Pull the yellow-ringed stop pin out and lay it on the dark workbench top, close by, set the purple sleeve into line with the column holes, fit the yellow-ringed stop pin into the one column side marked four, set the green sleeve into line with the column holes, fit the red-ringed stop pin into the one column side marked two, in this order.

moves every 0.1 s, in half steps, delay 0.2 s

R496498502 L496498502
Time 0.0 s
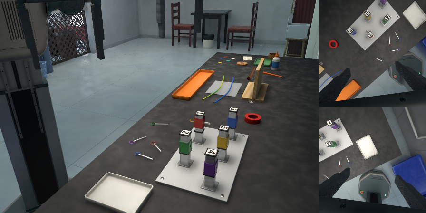C524 R448538395500600500413500450128e366485379 L515538472500600500413500450128e503465557

hold
L499498504500498500500
L504500508498496499500
R497498500 L509502514498494499500
L513504520498490499500
L518506526498486499500e499514517
L523510530497484500500e499518522
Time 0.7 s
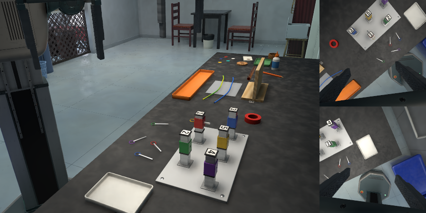C524 R448538395500600500413500450128e366485379 L516538473500600499414500449128e503467558

L526514535497482500500e499524527
L526520538497480500500e500532530
L527524541497476500500e501538531
L528530542498474503500e502546534
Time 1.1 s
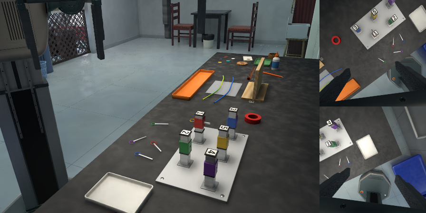C524 R449538395500600500413500450128e366485379 L520540477500600498418499442128e503470562

L528536542498474503500e503552532
L525542539498474503500e504558528
L523550535498474503500e504564528
L518554529498474506500e506568522
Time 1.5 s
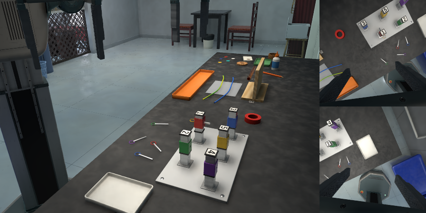C524 R449538395500600500413500450128e366485379 L525545484499600496427496432128e503478569

L515560524498474506500e507574518
L509564517500476507500e510576507
L505568506500478507500e510582503
L501570498500480507500e515588494
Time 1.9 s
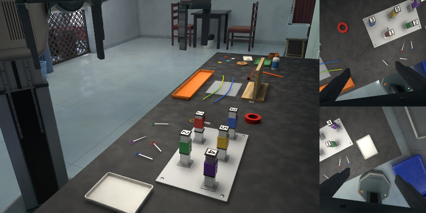C524 R449538395500600500413500450128e366485379 L529553488496600494438493422128e504489573

L495570486500482507500
L492568474501484506500
L488566463502486504500e520594460
L487562455502488504500e521586453
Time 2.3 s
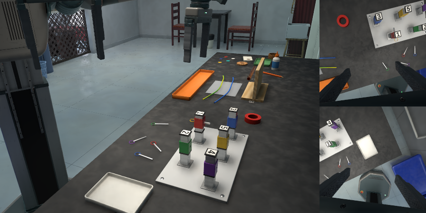C524 R449538395500600500413500450128e366485379 L530565488493599493448490415128e505500573

L484556448503490502500e521576443
L482548441503492502500e520570437
L481540435503494500500e521558430
L481534433504496498500e519550429
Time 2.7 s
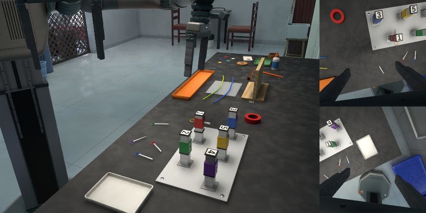C524 R449538395500600500413500450128e366485379 L528575482490599493455490411128e508513567

L481528433e517542428
L481522433504498495500e517532425
L483516434505498494500e515528428
L483510437503500492500e513518430
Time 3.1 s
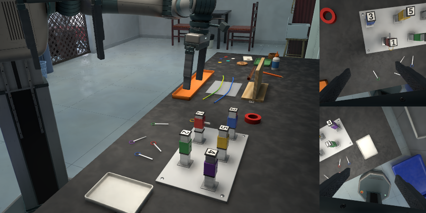C524 R449538395500600500413500450128e366485379 L526582471490599495458492410128e511522557

L486506439503500492500e512514431
L487502445502500491500e510508437
L488498450502500491500e509502442
L488496456502500491500e507502448
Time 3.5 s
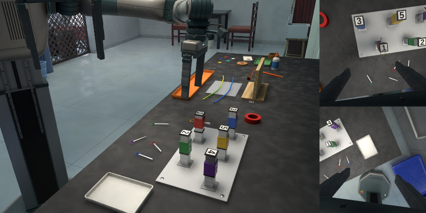C524 R449538395500600500413500450128e366485379 L524584461493600498458495409128e513525546

L491494463e506502456
L493494470502500494500e505500461
L494494478
L495494484
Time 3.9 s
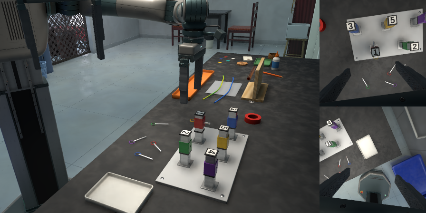C524 R449538395500600500413500450128e366485379 L522585453498600499458498409128e515525538

hold
hold
L497498500
hold
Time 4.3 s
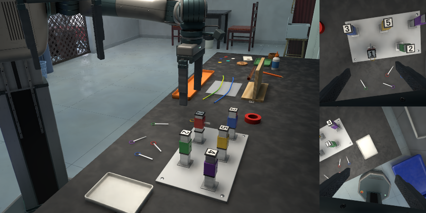C524 R449538395500600500413500450128e366485379 L522584450499600500458500409128e515525535

hold
hold
hold
L494496501
L493494502
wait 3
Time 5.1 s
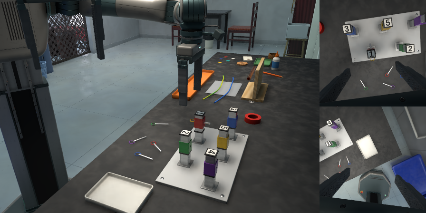C524 R449538395500600500413500450128e366485379 L522584450499600500458500409128e515525534

hold
L500520500501502498463
L500544500500502497460
L501570498501502498460
L501582498498500499460
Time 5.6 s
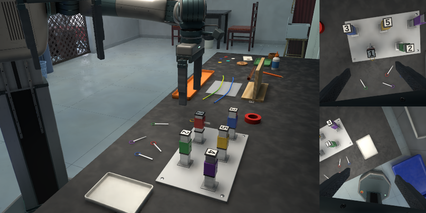C524 R449538395500600500413500450128e366485379 L522584450500600500458500409126e515525535

L501580498500500500460
L500570500498500499474
L500558500
L497548500
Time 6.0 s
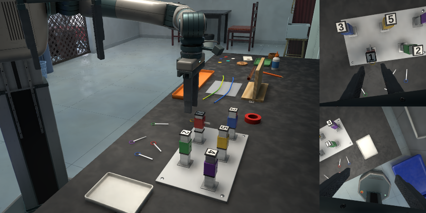C524 R449538395500600500413500450128e366485379 L522596450500600500457500410046e514529535

L498530499
hold
hold
L497498500500500500470
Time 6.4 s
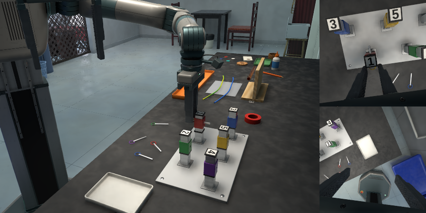C524 R449538395500600500413500450128e366485379 L522605450500600500457500410030e514533534

hold
hold
hold
hold
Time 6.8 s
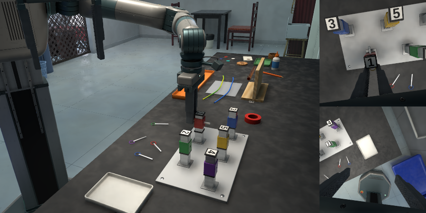C524 R449538395500600500413500450128e366485379 L523606450500600500457500410019e513533534

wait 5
L489496502
L482496507
L474496511
L467496513
L465496513
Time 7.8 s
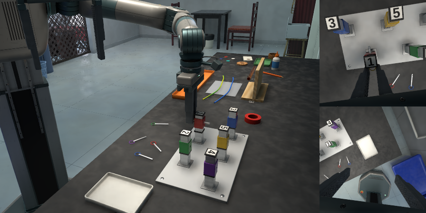C524 R449538395500600500413500450128e366485379 L522606450501600500457500410018e513533534

L461496515
L453496519
L445496523e500492513
L441496525
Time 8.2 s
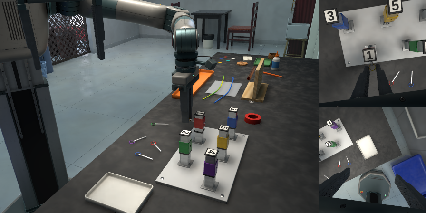C524 R449538395500600500413500450128e366485379 L519606451502600499457500410019e513532537

L443498525
L464500518
L480500510
hold
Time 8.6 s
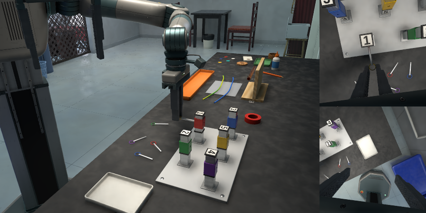C524 R448538395500600500413500450128e365485379 L510606455501600500457500410018e513531540

hold
hold
hold
hold
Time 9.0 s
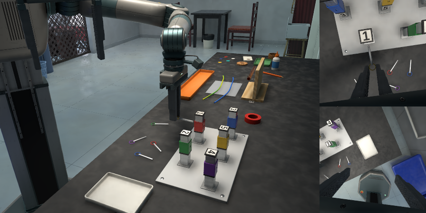C524 R449538395500600500413500450128e366485379 L509606456500600500457500410018e513531540

L484518508
L468540516
L452566524
L447578527
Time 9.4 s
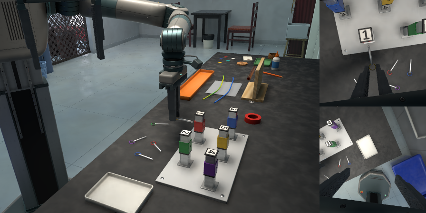C524 R448538395500600500413500450128e366485379 L508607456500600500457500410018e513531541

L455580523
L469574514
L482556507
L492540501
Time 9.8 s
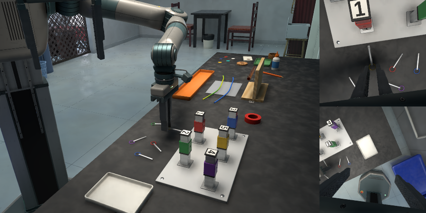C524 R449538395500600500413500450128e366485379 L501620460500600500457500410018e512535542

L496522502
hold
hold
hold
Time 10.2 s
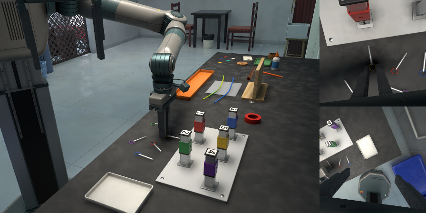C524 R449538395500600500413500450128e366485379 L500626460500600500457500410018e511538542

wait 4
L499498502
hold
hold
L499498502500500500510
L497496500
L497496500
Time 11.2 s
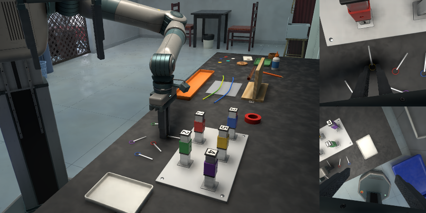C524 R449538395500600500413500450128e366485379 L500627460500600500457500410018e511538542

hold
L497484500
L497464500
L504446498
L516442492
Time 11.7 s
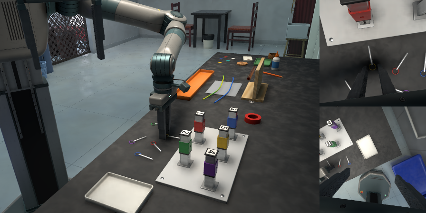C524 R449538395500600500413500450128e366485379 L500626460500600500457500410028e511538542

L525454487
L536480482
L529506485500500500495
L520526490
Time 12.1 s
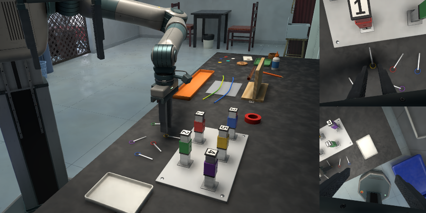C524 R448538395500600500413500450128e366485379 L502618459500600500457500410028e512535543

L508530496
hold
hold
hold
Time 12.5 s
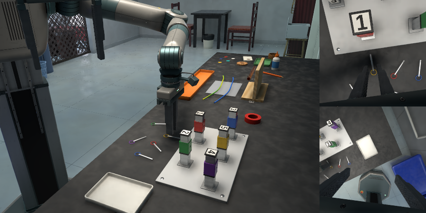C524 R449538395500600500413500450128e366485379 L506621457500600500457500410023e512537541

hold
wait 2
L498508499501496498493
L500518500501494498500
L500524500
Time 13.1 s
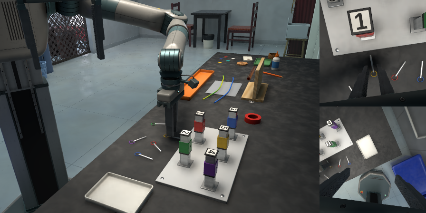C524 R449538395500600500413500450128e366485379 L506622457500600500457500410023e512537541

L500522500500496500500
L497514500
hold
hold
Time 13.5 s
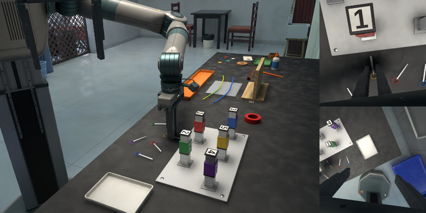C524 R449538395500600500413500450128e366485379 L507626457500600501459501409016e511539540

hold
L497498500500500500483
hold
hold
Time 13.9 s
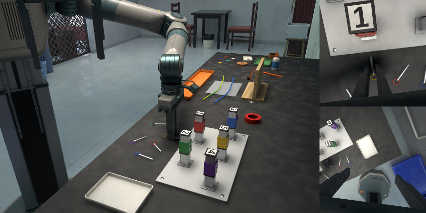C524 R449538395500600500413500450128e366485379 L507627457500600500460500408016e511539540

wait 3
L497472500
L497446498e507476500
L495422486
L491418473
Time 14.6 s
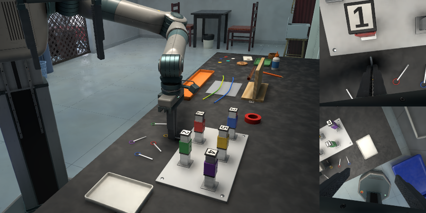C524 R449538395500600500413500450128e366485379 L506626457500600500460500408004e511539540

L481430440500502500500
L473450407
L464470379
L462480365
